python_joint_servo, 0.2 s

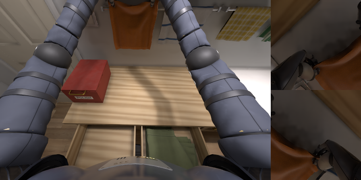R joints 90 3 -39 50 12 -62 32, 824 -93 630, 61 -2 -79, 79 -2 62, 4, tips 16 40 122, 21 59 124, 4 60 125, -12 59 121, -28 58 109. L joints 93 11 -49 50 27 -56 31, 832 126 628, 61 -2 -79, -79 2 -61, 4, tips 16 -40 122, 21 -59 124, 4 -59 124, -13 -63 121, -27 -58 109. Torso joints 681. Base. Head 0 52. Camera 125 0 730, 62 0 -79, 0 -100 0
right.servo_j([1.577, 0.052, -0.675, 0.870, 0.205, -1.079, 0.553])
right.gripper.move(0.004)
right.move_thumb(0.016, 0.040, 0.122)
right.move_index(0.021, 0.059, 0.124)
right.move_middle(0.004, 0.060, 0.125)
right.move_ring(-0.012, 0.059, 0.121)
right.move_little(-0.028, 0.058, 0.109)
left.servo_j([1.624, 0.189, -0.847, 0.872, 0.467, -0.980, 0.535])
left.gripper.move(0.004)
left.move_thumb(0.016, -0.040, 0.122)
left.move_index(0.021, -0.059, 0.124)
left.move_middle(0.004, -0.059, 0.124)
left.move_ring(-0.013, -0.063, 0.121)
left.move_little(-0.027, -0.058, 0.109)
torso.move(0.681)
base.move(0.000, 0.000, 0.000)
head.move(0.001, 0.908)

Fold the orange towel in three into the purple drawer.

right.servo_j([1.579, 0.052, -0.674, 0.874, 0.206, -1.084, 0.552])
right.gripper.move(0.000)
right.move_thumb(0.016, 0.046, 0.120)
right.move_index(0.021, 0.055, 0.123)
right.move_middle(0.004, 0.058, 0.124)
left.servo_j([1.624, 0.192, -0.846, 0.881, 0.468, -0.988, 0.535])
left.gripper.move(0.000)
left.move_thumb(0.016, -0.046, 0.121)
left.move_index(0.021, -0.055, 0.123)
left.move_middle(0.004, -0.058, 0.124)
